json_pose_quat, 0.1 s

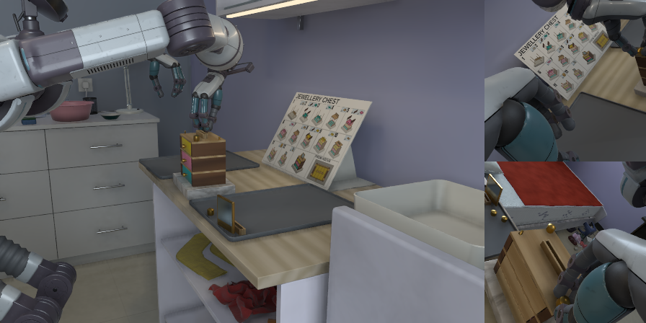R 624 154 184, -5 0 -100, -68 -73 4, 7, tips 21 45 152, 34 73 154, 8 72 154. L 501 412 270, 5 -1 -100, -97 23 -6, 28, tips 22 -34 153, 34 -83 155, 9 -82 154. Base. Camera 529 -1208 388, 15 96 -23, 99 -15 0
{"right": {"position": [0.624, 0.154, 0.184], "rotation": [0.010, 0.931, -0.364, -0.023], "gripper": 0.007, "thumb": [0.021, 0.045, 0.152], "index": [0.034, 0.073, 0.154], "middle": [0.008, 0.072, 0.154]}, "left": {"position": [0.501, 0.412, 0.270], "rotation": [0.018, -0.620, 0.784, -0.021], "gripper": 0.028, "thumb": [0.022, -0.034, 0.153], "index": [0.034, -0.083, 0.155], "middle": [0.009, -0.082, 0.154]}, "base": [0.000, 0.000, 0.000]}

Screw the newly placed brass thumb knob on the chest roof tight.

{"right": {"position": [0.624, 0.152, 0.184], "rotation": [0.003, 0.815, -0.579, -0.027], "gripper": 0.000, "thumb": [0.024, 0.064, 0.146], "index": [0.032, 0.062, 0.151], "middle": [0.008, 0.062, 0.150]}}
